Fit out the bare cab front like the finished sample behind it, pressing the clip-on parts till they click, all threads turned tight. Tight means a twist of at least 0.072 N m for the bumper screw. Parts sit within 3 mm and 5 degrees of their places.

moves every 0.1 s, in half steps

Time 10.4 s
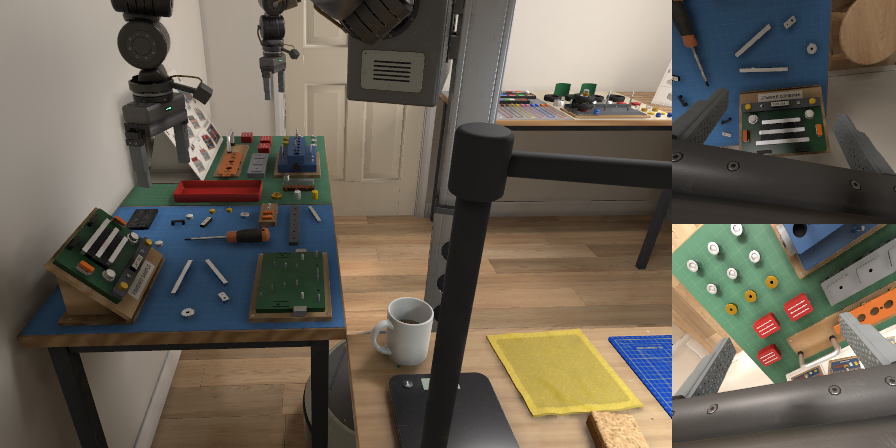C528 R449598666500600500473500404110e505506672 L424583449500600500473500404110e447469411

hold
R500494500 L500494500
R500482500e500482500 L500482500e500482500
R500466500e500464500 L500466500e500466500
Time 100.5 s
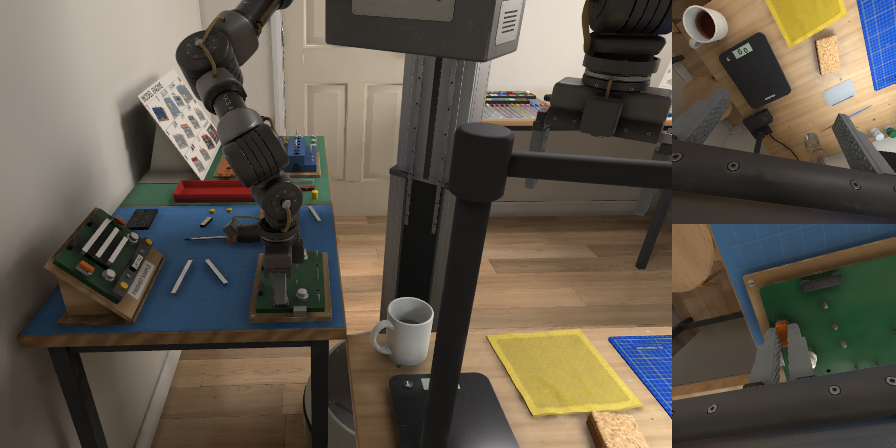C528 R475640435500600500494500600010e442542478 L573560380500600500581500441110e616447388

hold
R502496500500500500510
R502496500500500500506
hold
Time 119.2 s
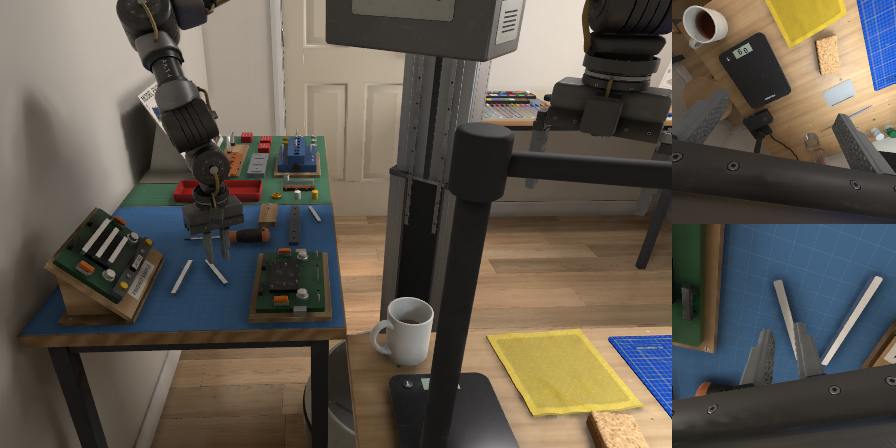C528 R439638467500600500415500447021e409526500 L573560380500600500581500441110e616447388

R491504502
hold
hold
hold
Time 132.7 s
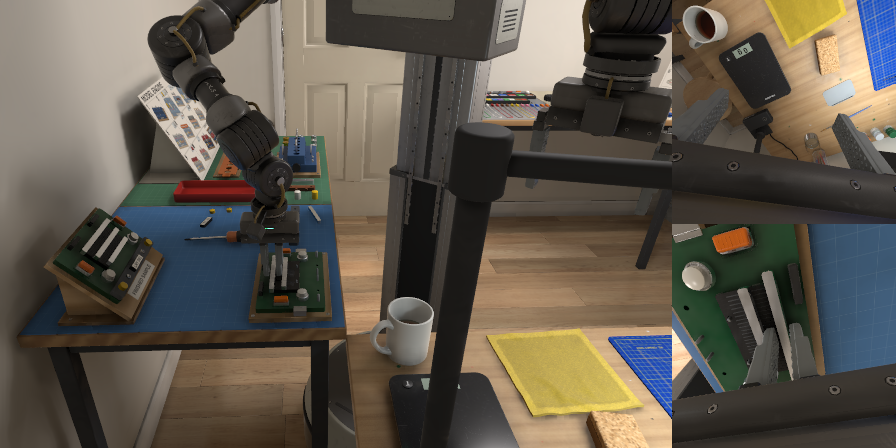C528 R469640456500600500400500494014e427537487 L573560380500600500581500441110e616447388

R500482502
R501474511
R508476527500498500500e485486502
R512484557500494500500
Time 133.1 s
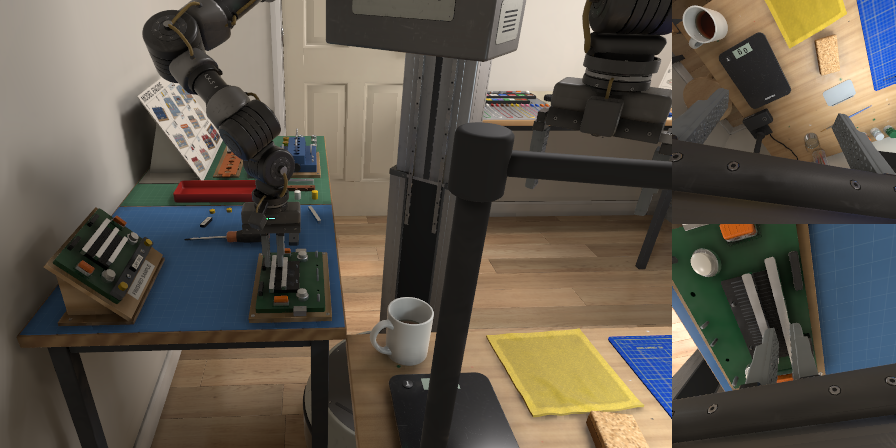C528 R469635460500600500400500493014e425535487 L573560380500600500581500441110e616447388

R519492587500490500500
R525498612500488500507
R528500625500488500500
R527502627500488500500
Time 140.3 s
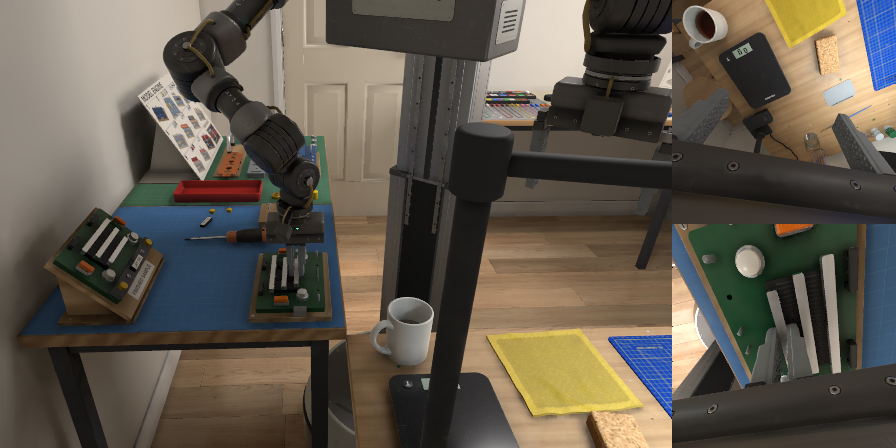C528 R481640457500600500400500494008e434543485 L573560380500600500581500441110e616447388

R500496500500500500506
hold
hold
hold
hold
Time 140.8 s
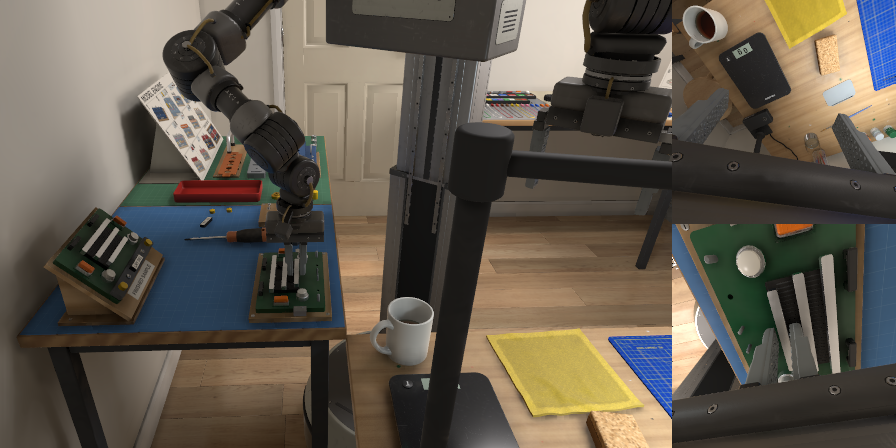C528 R481639457500600500400500494014e433543485 L573560380500600500581500441110e616447388

R500494500
R500482500
R499476510
R497478528
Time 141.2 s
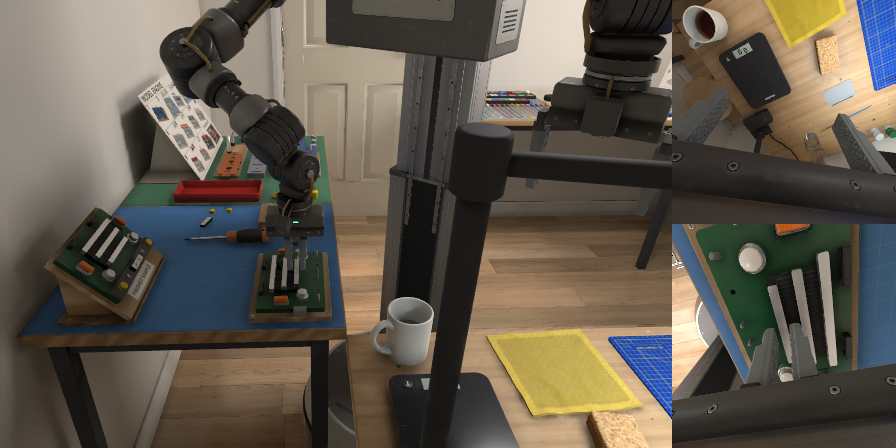C528 R481636458500600500400500494014e432541485 L573560379500600500581500441110e616447388

R496484557
R490492586
R490500609500500500522
R490502619
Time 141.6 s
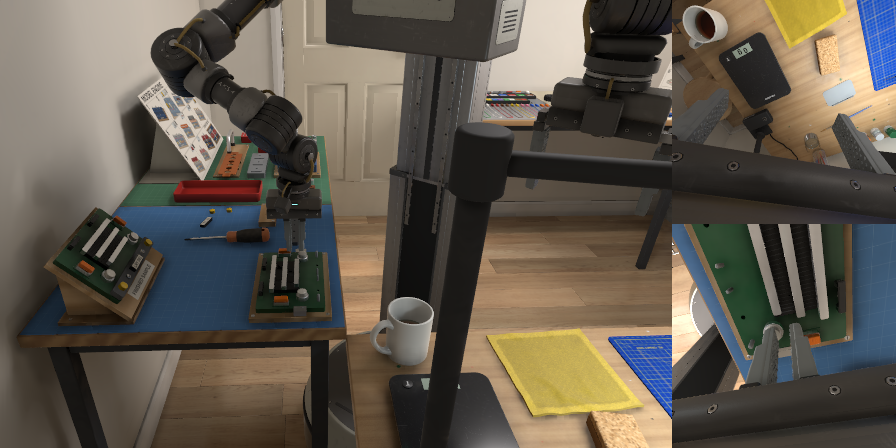C528 R479635472500600500400500494014e426543493 L573560379500600500581500441110e616447388

R491500624e463514563
R490500619
R489500621
R489502621
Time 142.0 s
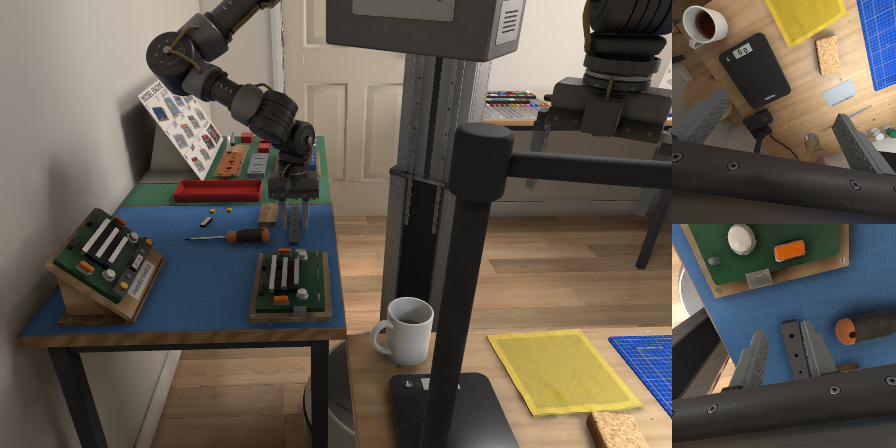C528 R477635499500600499400500494036e418546507 L573560379500600500581500441110e616447388

R490506619
R491516615
R491524599
R492526572
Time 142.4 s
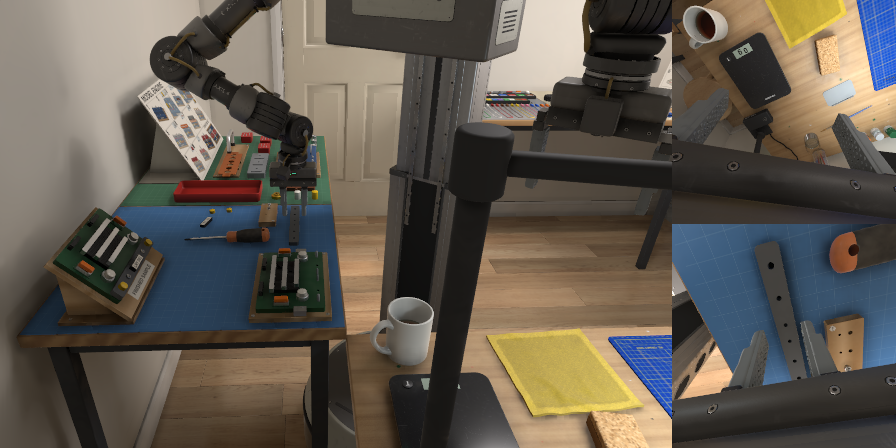C528 R475638521500600500400500494036e413549528 L573560380500600500581500441110e617447388

R494520538
R498510514
hold
hold
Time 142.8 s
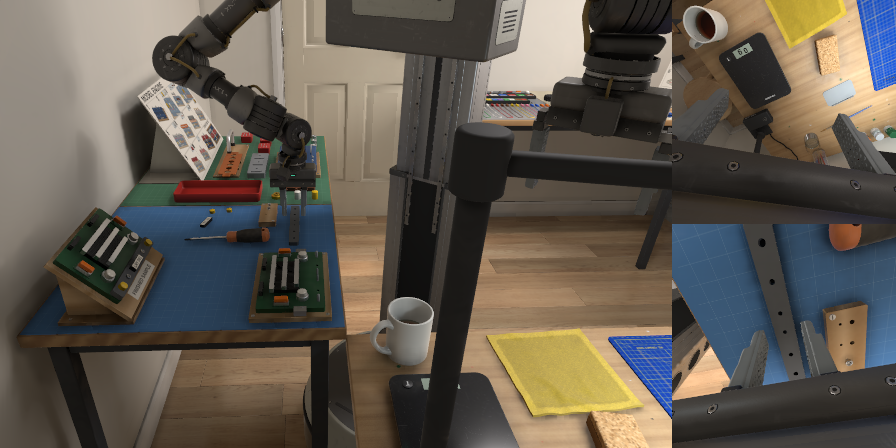C528 R474640524500600500400500494036e412550535 L573560380500600500581500441110e617447388

hold
R500514498
R501528496
R503534497
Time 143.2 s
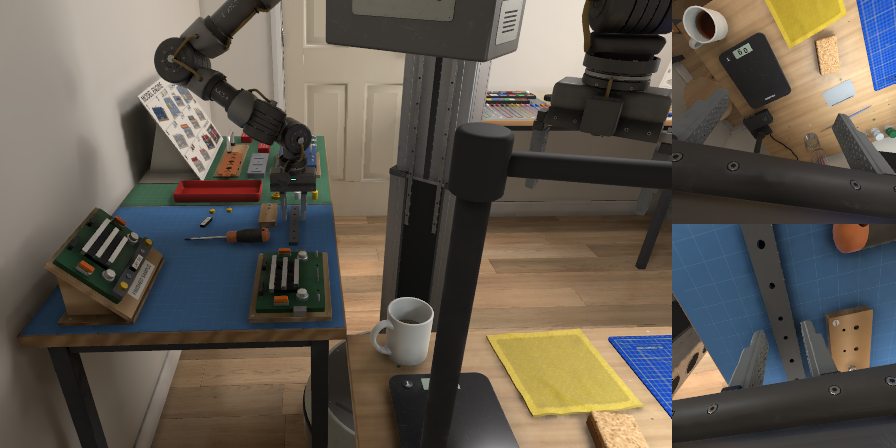C528 R474644524500600500400500494036e412551536 L573560380500600500581500441110e616447388

R502530499
R500522498
R500512500500500500464
hold
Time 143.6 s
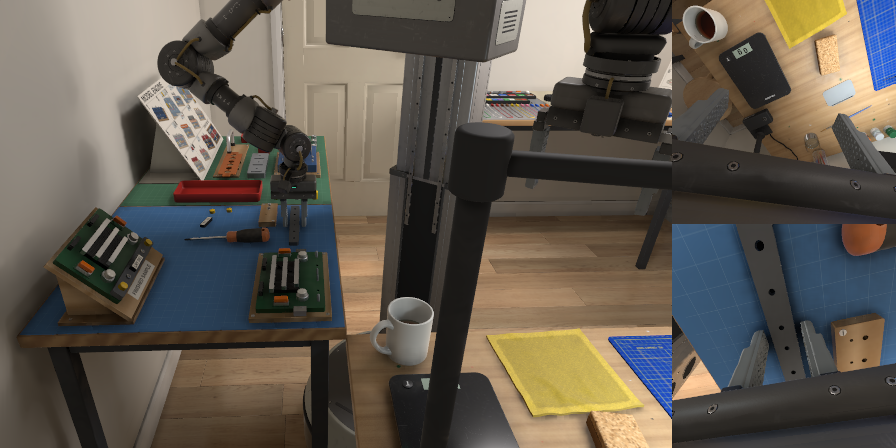C528 R475647523500600500400500494036e414552537 L573560380500600500581500441110e616447388

hold
R500500500
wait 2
R500498500
R500484498
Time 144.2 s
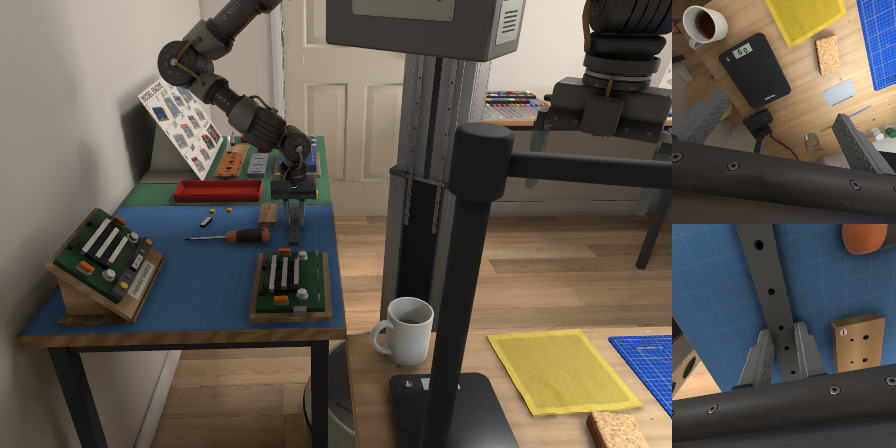C528 R475647523500600500400500494023e414552537 L573560380500600500581500441110e616447388

R502468490e496490474
R509448465e502490435
R516436438e516490390
R522448407e533492364
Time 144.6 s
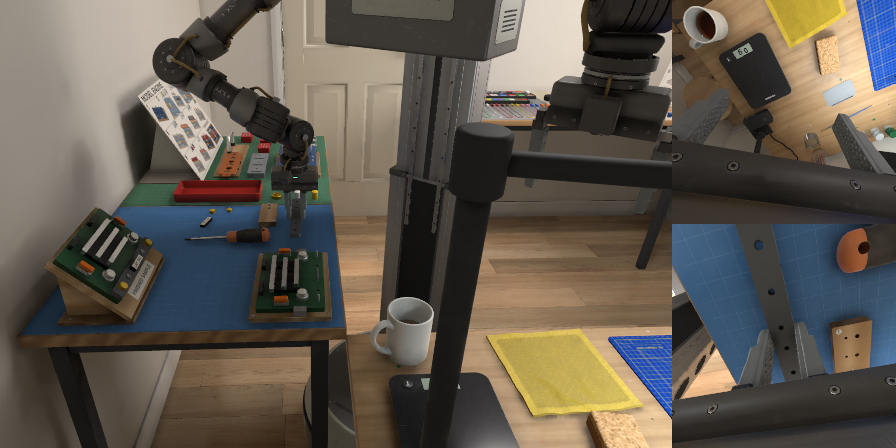C528 R476640519501600499400500494023e414550527 L573560380500600500581500441110e616447388

R526470383e544488361
R531488372e551488375
R533496372e549482389
R532498374e549468391
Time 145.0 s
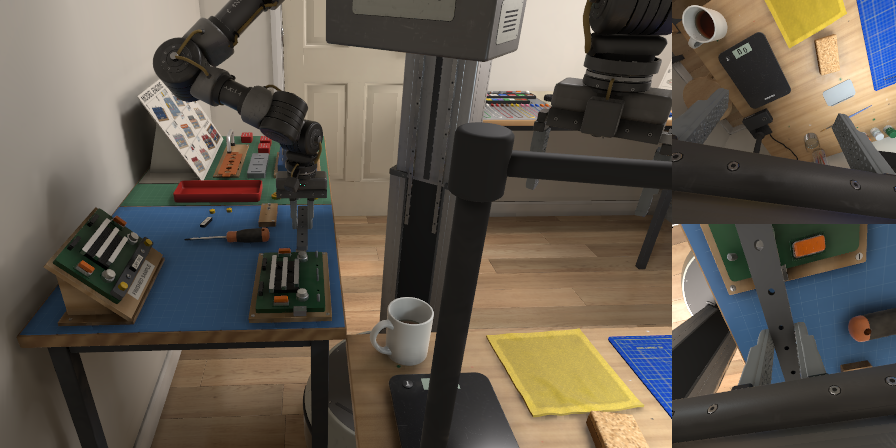C528 R482634494500600500400500494023e423548502 L573560379500600500581500441110e616447388

R531498372e551466399
R531498374e552472418
R532500376
R526504397
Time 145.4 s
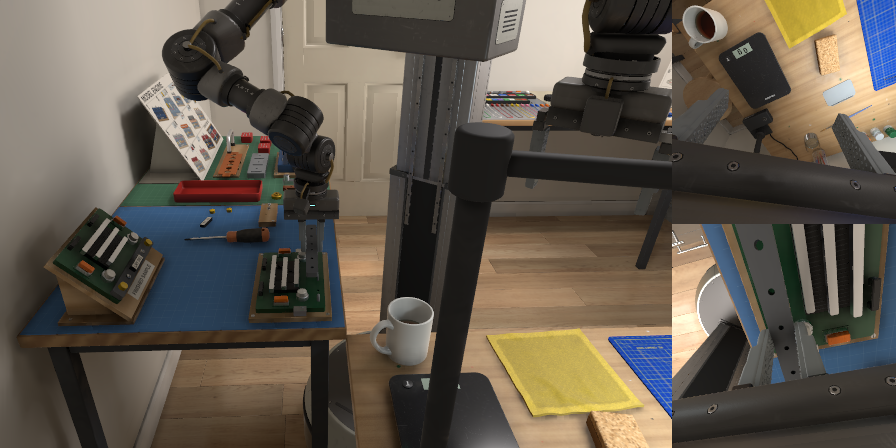C528 R489634468500600501400500494023e434542484 L573560379500600500581500441110e616447388

R520508423
R509512459
R503514482
R500510498
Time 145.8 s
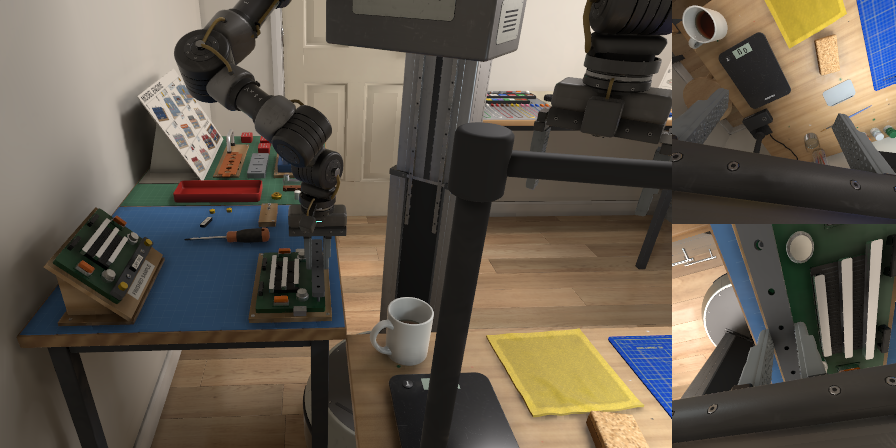C528 R491637458500600500400500494023e440542479 L573560380500600500581500441110e616447388

R500504500
hold
hold
R500500500
R500502502
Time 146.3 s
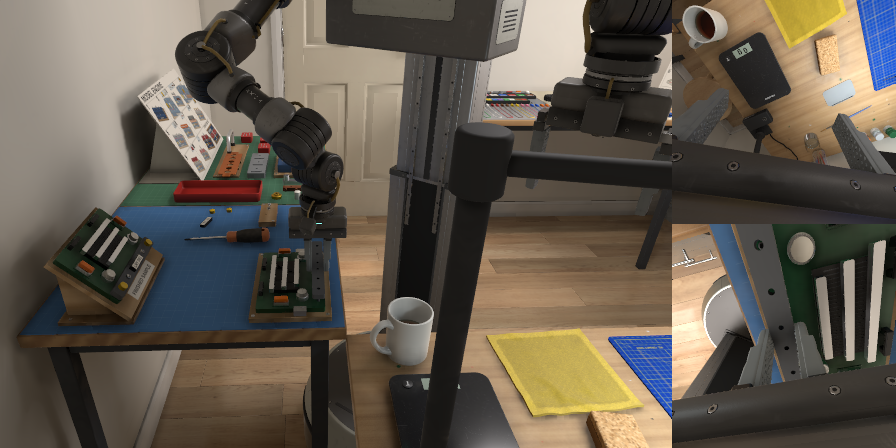C528 R491637457500600500400500494023e440542480 L573560380500600500581500441110e616447388

R500506502
R500508500
R500510500
R500510500
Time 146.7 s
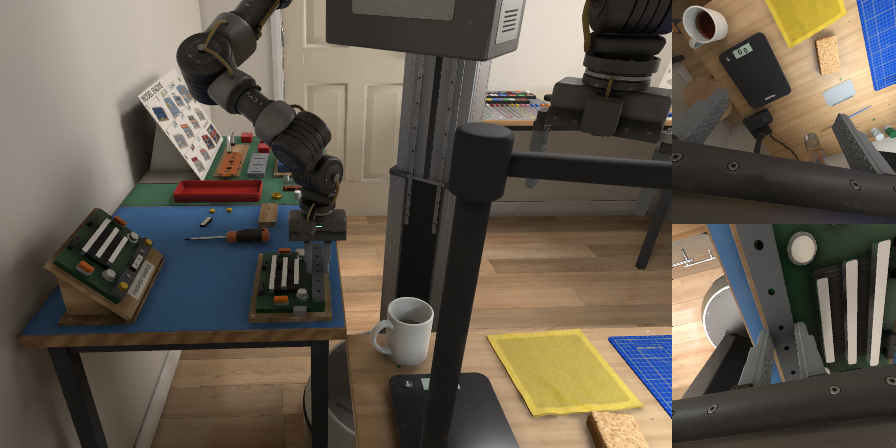C528 R491639457500600500400500494023e441543480 L573560380500600500581500441110e616447388

R500512502
R500512502
R500512500
R500512500
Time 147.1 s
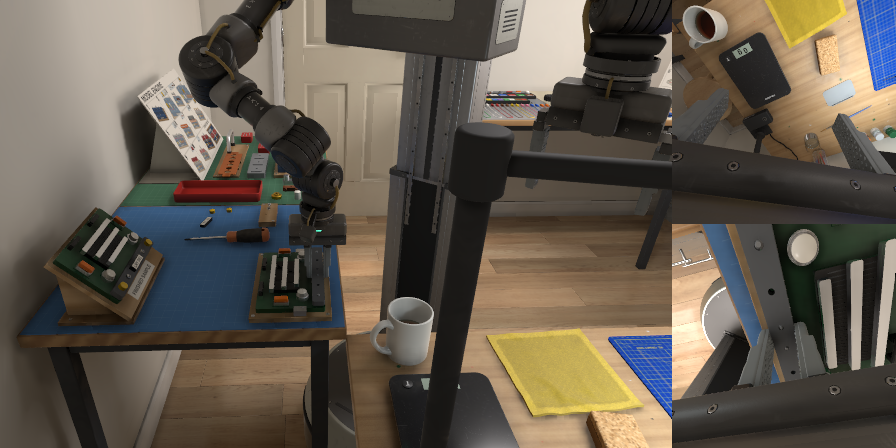C528 R491642457500600500400500494023e441544481 L573560380500600500581500441110e616447388

hold
hold
R500502500500500500510
R500502500500500500506
hold
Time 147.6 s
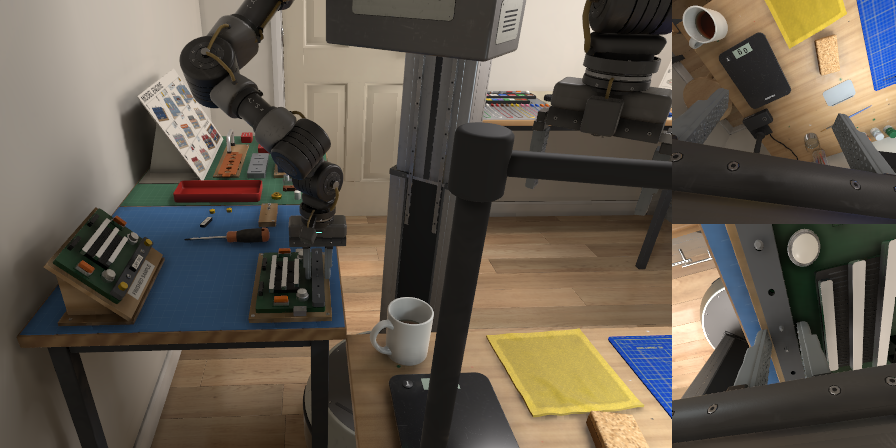C528 R491642457500600500400500494034e442545481 L573560380500600500581500441110e616447388

hold
R500496500
R500486500
R498472501
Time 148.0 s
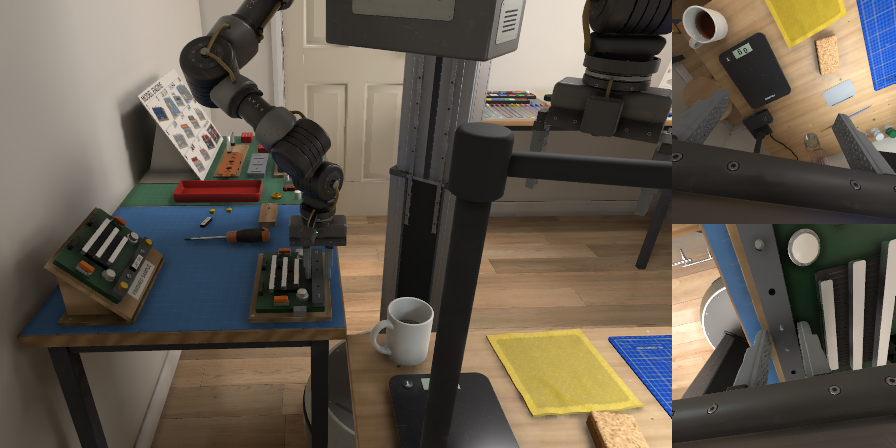C528 R491641457500600500400500494029e442544481 L573560380500600500581500441110e616447388

R496462507500498500500
R491462520500496500500
R482476547500490500500
R468490574500486500491
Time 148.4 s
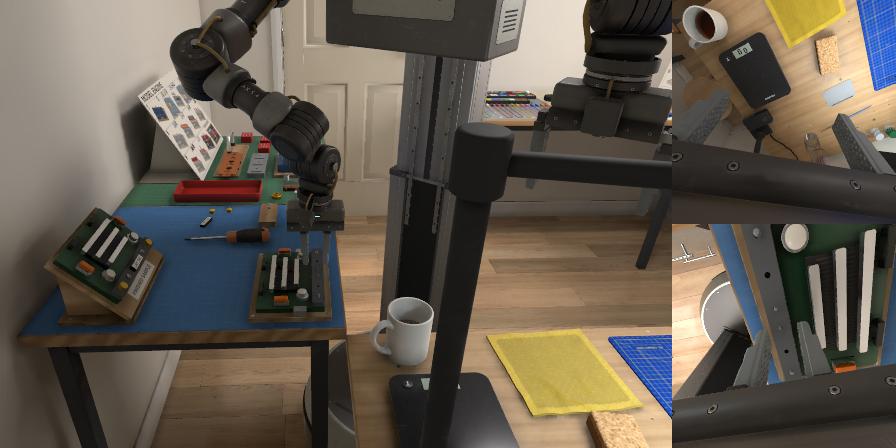C528 R489635462500600500400500491029e437541481 L573560379500600500581500441110e616447388

R460500599500482498500
R453500610500480498500
R452500616502480500500
R451500618502480500500
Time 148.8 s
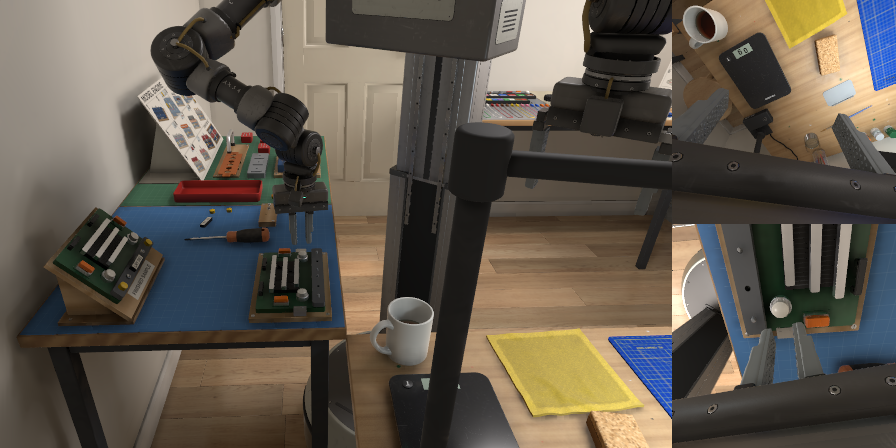C528 R480634482500600500402500478020e424542494 L573560380500600500581500441110e616447388

R454502616500480500500e439498583
R452502616500480500500e438494596
R452500616500480500500
R449500617502480500500
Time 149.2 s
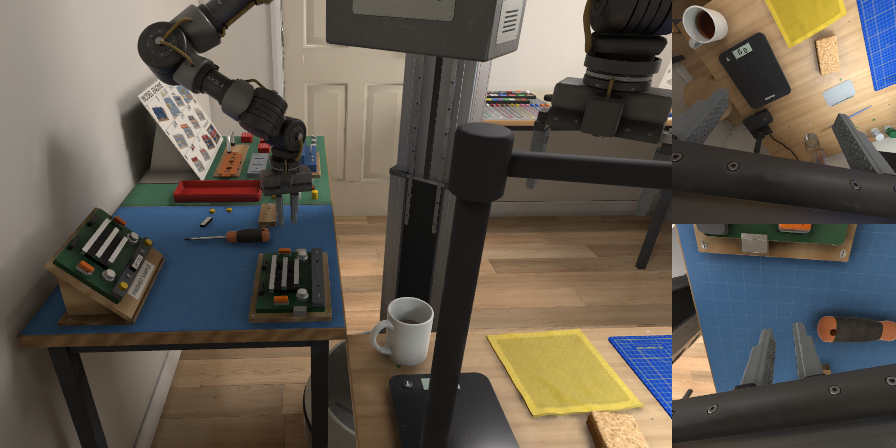C528 R471634505500600500407500464020e412541513 L573560379500600500581500441110e616447388

R452500616500480500500
R454502614500482500500e456480670
R455508610500482500500e470476687
R457516603500480500500
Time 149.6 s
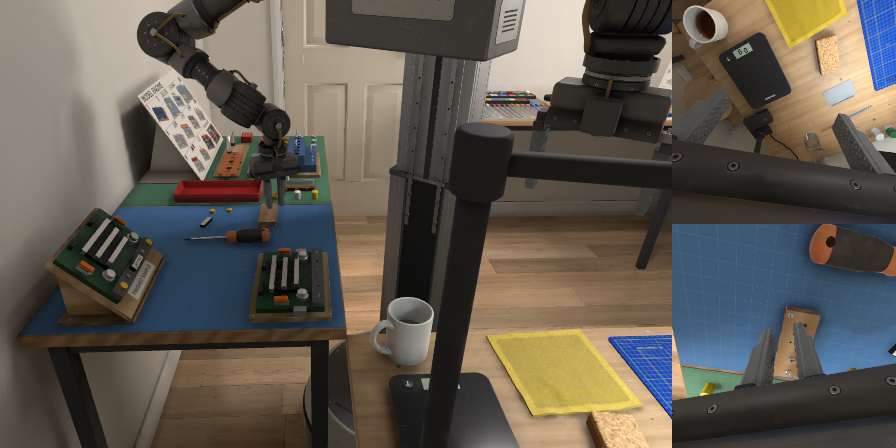C528 R461635528500600500412500453020e403538545 L573560380500600500581500441110e616447388

R463522579500482500500
R474522551498488500500
R488514524498494500500
hold
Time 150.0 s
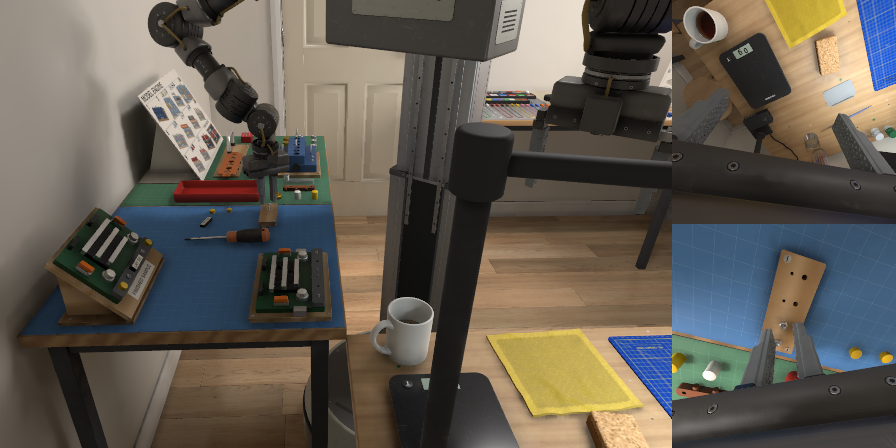C528 R456639540500600500416500446020e403534564 L573560380500600500581500441110e617447388

hold
hold
hold
R502510499
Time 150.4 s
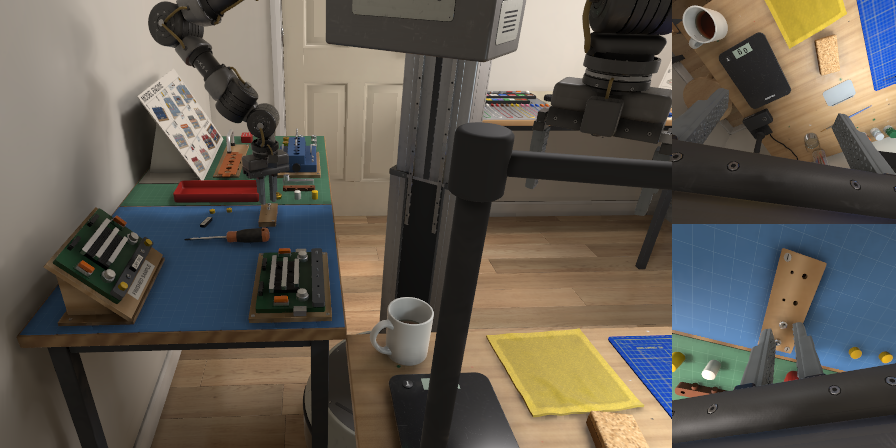C528 R456639540500600500416500445020e403534564 L573560380500600500581500441110e616447388

R503518495
R503520497
R502518499
R502514500
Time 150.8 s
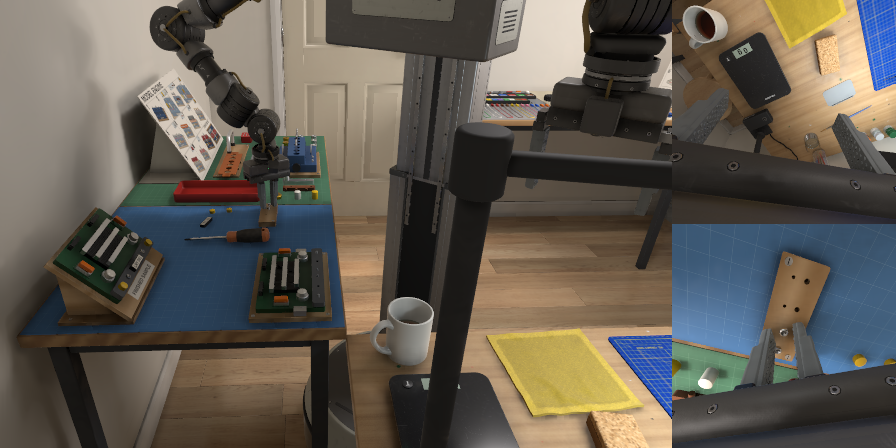C528 R456643540500600500416500445020e404536563 L573560380500600500581500441110e616447388

R500508500500500500480
hold
hold
R500500500
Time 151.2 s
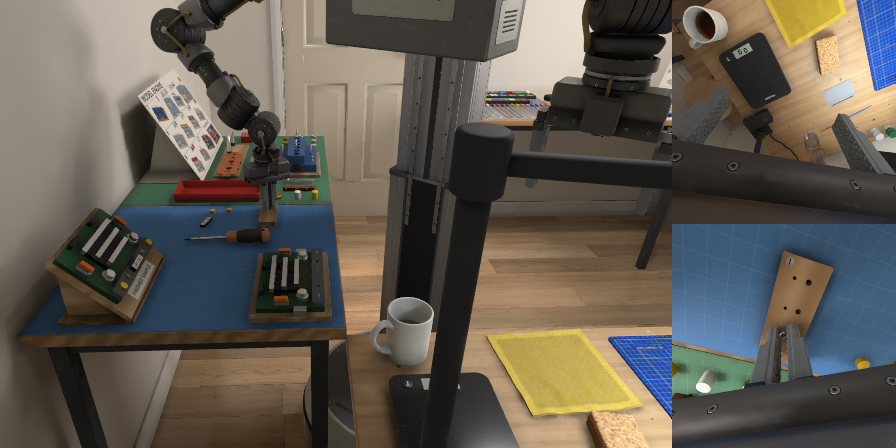C528 R456644540500600500416500445008e404537562 L573560380500600500581500441110e616447388

R500498500
R500484500
R500468498500498500500
R504448491500494500500
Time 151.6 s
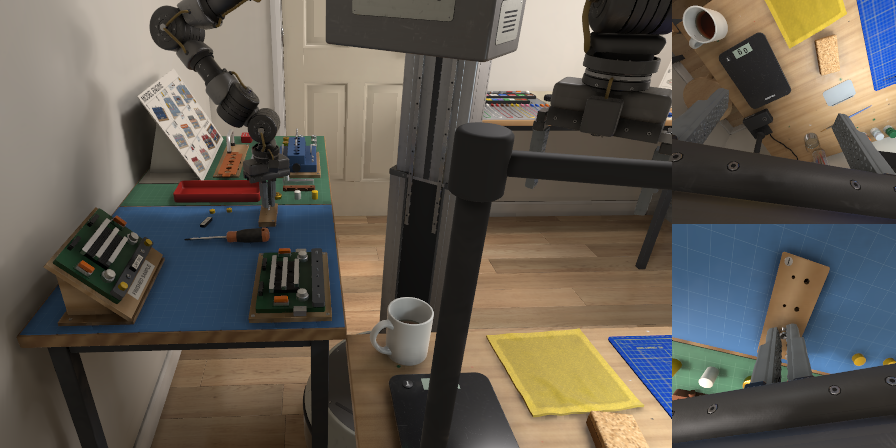C528 R456642540500600500416500445008e404535563 L573560380500600500581500441110e616447388

R510438476500486500500
R521452443500472500500
R533474411502458500500e499526345
R542490387502448500500e519534298
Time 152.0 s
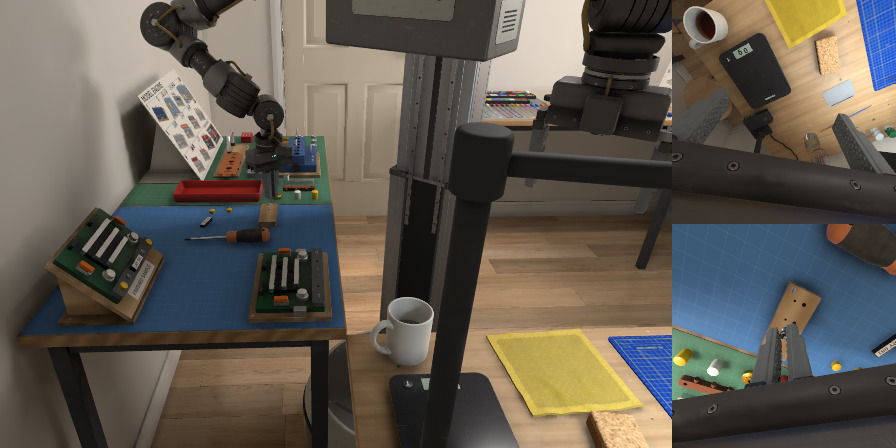C528 R459632532500600499425500434008e402535549 L573560380500600500581500441110e616447388

R545496375502442500500e539524291
R548500372502442500500
R550500370502442500500
R550500370500442500500
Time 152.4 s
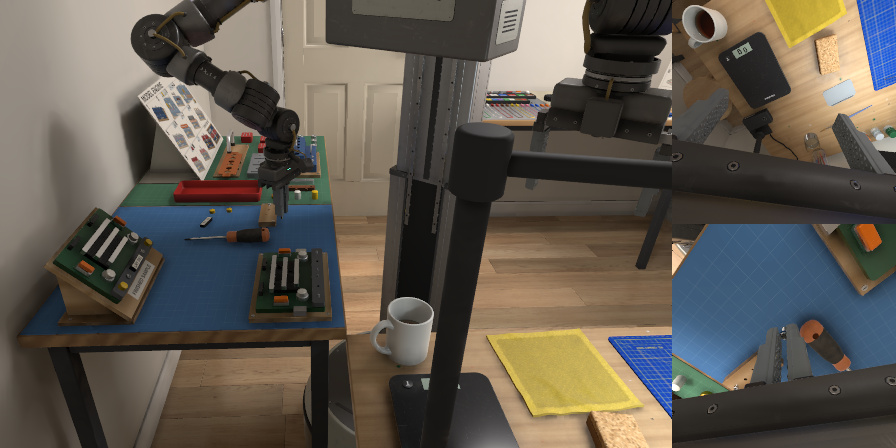C528 R468631508500600500455500410008e411538511 L573560379500600500581500441110e616447388

R548500372500442502500
R548500370500442500500
R548500372500442500500
R550500370498442500500
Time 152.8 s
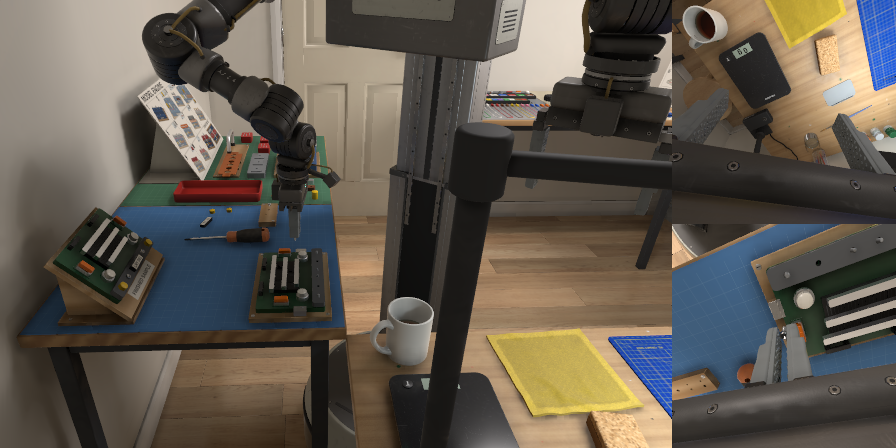C528 R479631478500600501500501400008e425536488 L573560380500600500581500441110e616447388

R549500374498442500500
R547498376498444500500
R545498383500446500500
R533506411500456500500
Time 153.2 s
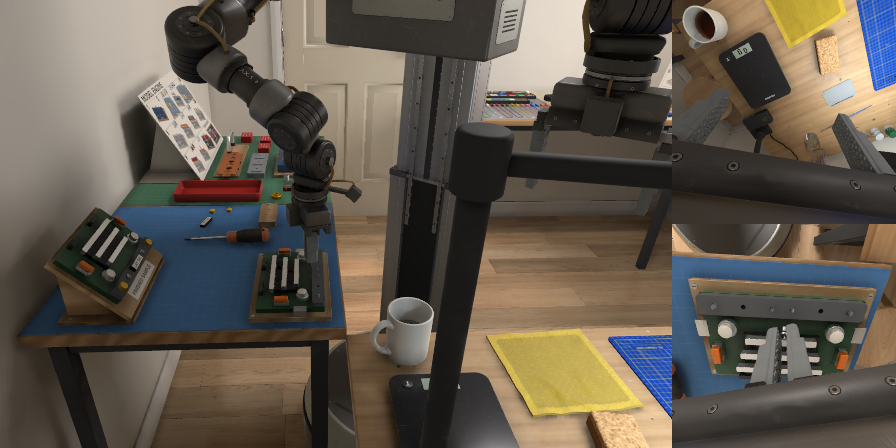C528 R488631457500600500533501406008e440531473 L573560380500600500581500441110e616447388

R524514440498468500500
R509520471498484500500
R502520492
R498514501
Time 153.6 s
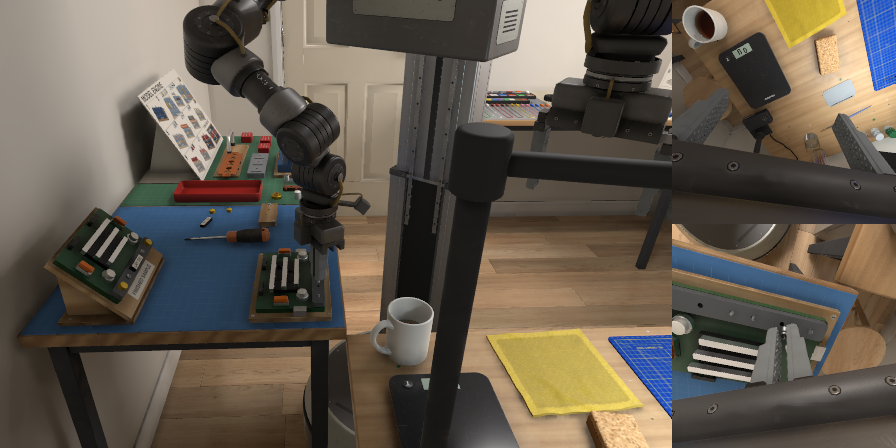C528 R492634446500600500551500414008e447531469 L573560379500600500581500441110e616447388

hold
hold
hold
R502502500
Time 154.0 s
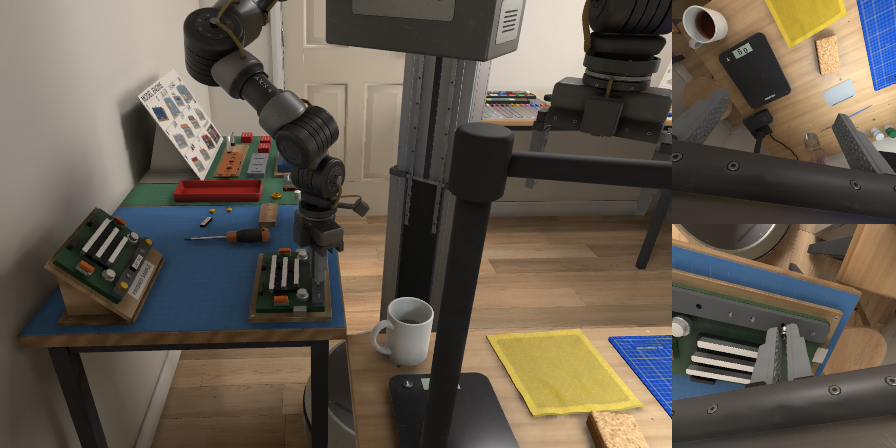C528 R492635446500600500551500414008e447532469 L573560380500600500581500441110e616447388

R501506502500498500500
R501508502
R500508502
R500510500
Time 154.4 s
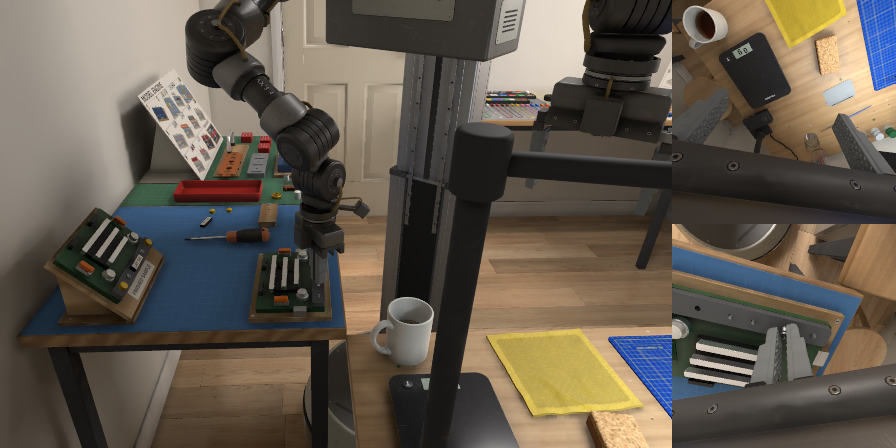C528 R492636446500600500552500414008e447533469 L573560380500600500581500441110e616447388

R500512500
R500512500
R500512502
R500508502
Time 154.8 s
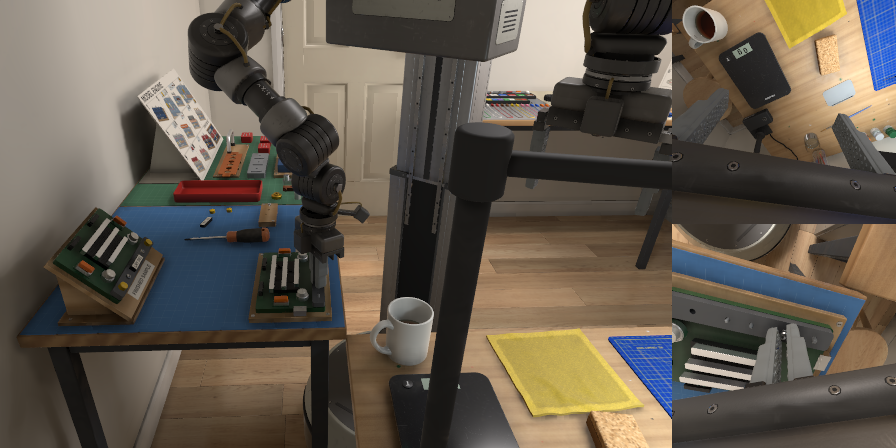C528 R492639446500600500552500414008e448534470 L573560380500600500581500441110e616447388

hold
R500502500
hold
hold
R500502500500550500500
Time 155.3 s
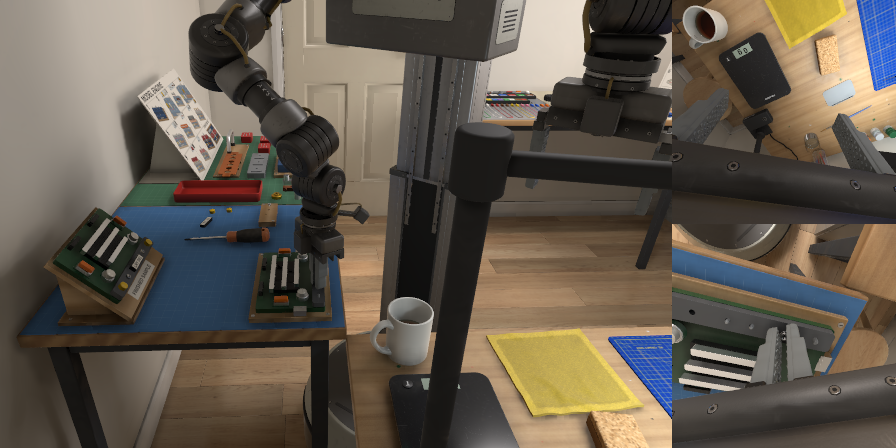C528 R492639446500600500550500413008e448534470 L573560380500600500581500441110e616447388

R500502500500600500500
R500504500500626500500
R500504500500628500500
R500504500498630500500
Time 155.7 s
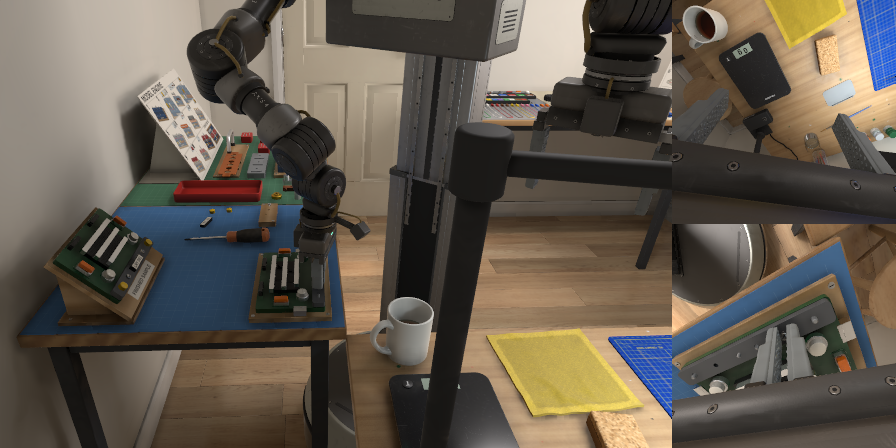C528 R492639446500600500469500405008e447541474 L573560380500600500581500441110e616447388

R500504502498630500500
R500504502500630498500
R500504502500630498500
R500504502500630500500
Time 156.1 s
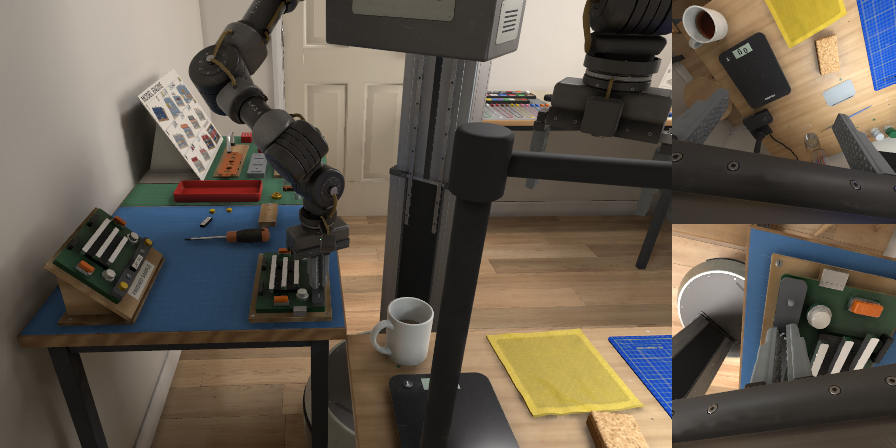C528 R492639446500600500407500465008e447548480 L573560380500600500581500441110e616447388

R500504502500630500500e505526520
R500504502500630500500e502510509
R501504504500630500500e501504504
R501504502500630500500e501502502
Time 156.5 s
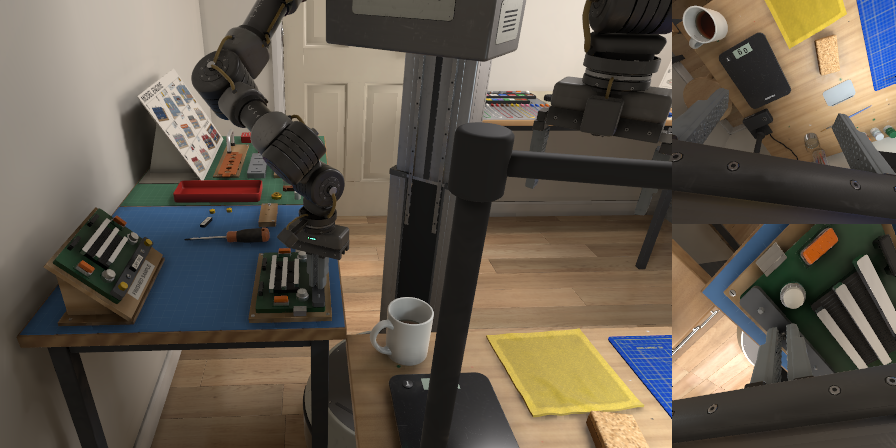C528 R492639446500600499413500550008e447551483 L573560380500600500581500441110e616447388

R501504502500630498500e501504502
R501504502500630498500e501506502
R501504502500630498500e501504502
R501504502500630498500e500500500
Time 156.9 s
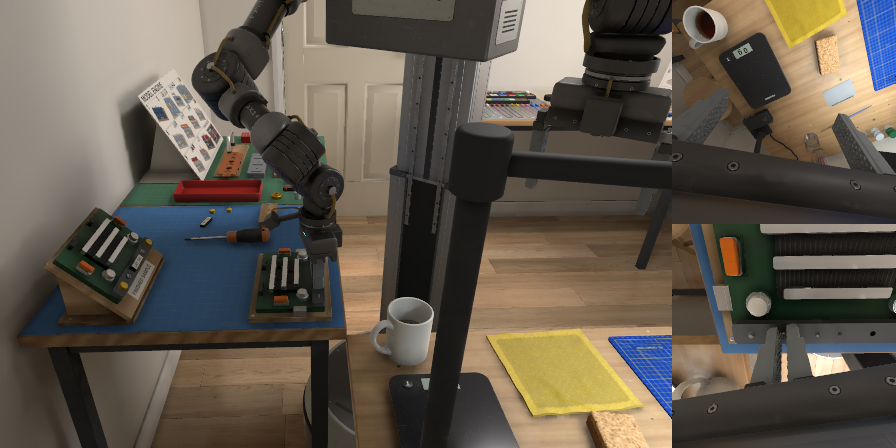C528 R492639446500600500473500596008e447551483 L573560380500600500581500441110e616447388

R501504502500630500500e502500499
R503504503500628500500e504504501
R502504500500630498500e503504503
R502504500500630498500e500500500
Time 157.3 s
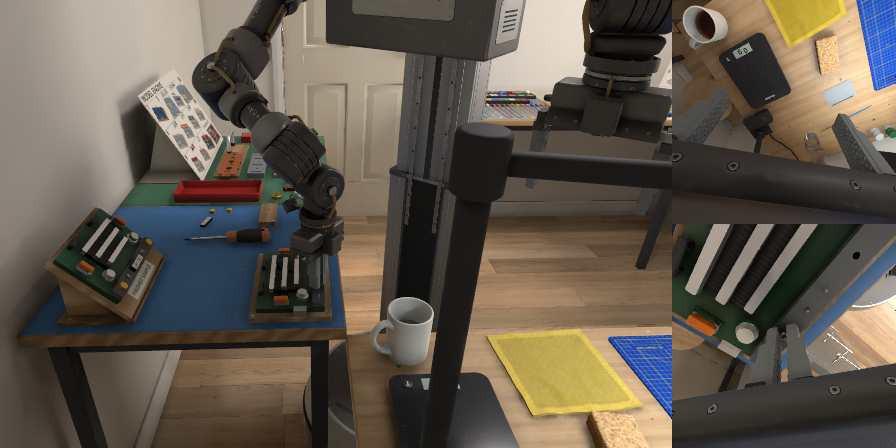C528 R492639446500600500566500575008e447551483 L573560380500600500581500441110e616447388

R502504500500630500500e500500498
R502504500500630500500e502504500
R502504500500630500500e503504503
R502504499500630500500
